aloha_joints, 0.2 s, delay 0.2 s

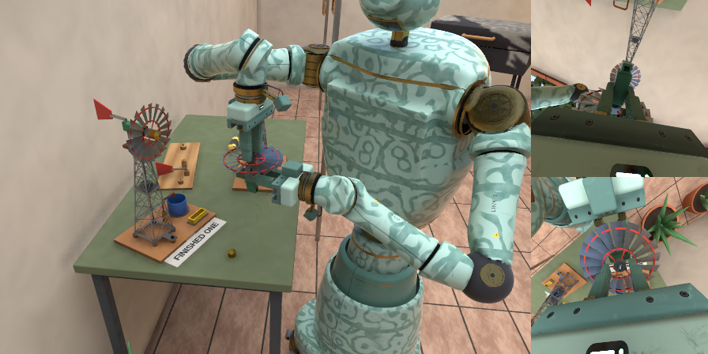R joints 103 31 -73 111 -130 135 -78, 420 -110 321, -1 -1 -100, 94 34 -1, 33. L joints 48 27 -66 122 34 -26 28, 418 -105 267, 34 -94 -3, 94 34 -1, 21. Torso joints 298. Base. Camera 923 502 729, -57 -64 -51, -75 66 0
[0.841, 0.469, -1.144, 2.132, 0.592, -0.446, 0.492, 0.19, 1.794, 0.540, -1.280, 1.946, -2.266, 2.360, -1.358, 0.30, 0.298, 0.000, 0.000, 0.000]

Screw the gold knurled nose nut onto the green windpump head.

[0.841, 0.469, -1.144, 2.131, 0.592, -0.445, 0.492, 0.00, 1.891, 0.524, -1.278, 1.890, -2.214, 2.406, -1.403, 0.30, 0.298, 0.000, 0.000, 0.000]
